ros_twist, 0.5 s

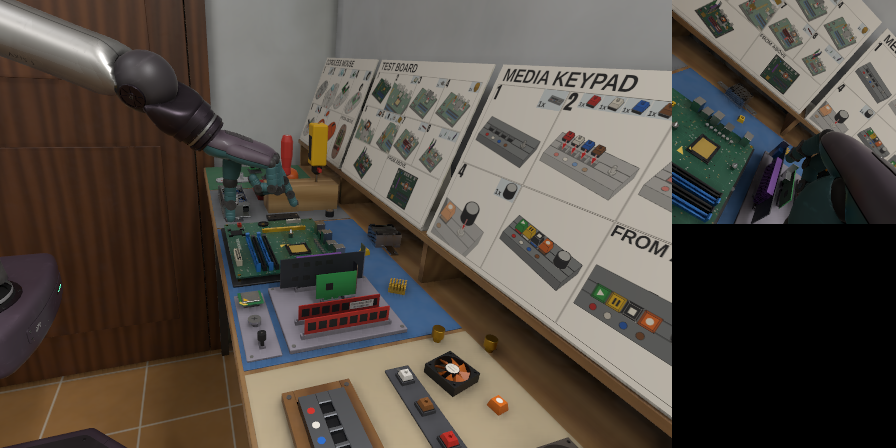R 508 -80 150, 18 -2 -98, 98 0 18, 61, tips 15 -5 125, 15 99 126, 6 43 74, -10 41 66, -21 39 59. Base. Camera 404 -673 372, 34 86 -38, 94 -34 6

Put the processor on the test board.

twist: {linear: {x: -0.028, y: -0.049, z: -0.012}, angular: {x: 0.07, y: 0.07, z: -0.04}}
gripper: {position: 0.056}
thumb: {thumb_x: 0.000, thumb_y: 0.012, thumb_z: 0.001}
index: {index_x: 0.000, index_y: -0.013, index_z: 0.001}
middle: {middle_x: 0.000, middle_y: 0.000, middle_z: 0.000}
ring: {ring_x: 0.000, ring_y: 0.000, ring_z: 0.000}
little: {little_x: 0.000, little_y: 0.000, little_z: 0.000}
cmd_vel: {linear: {x: 0.000, y: 0.000}, angular: {z: 0.000}}
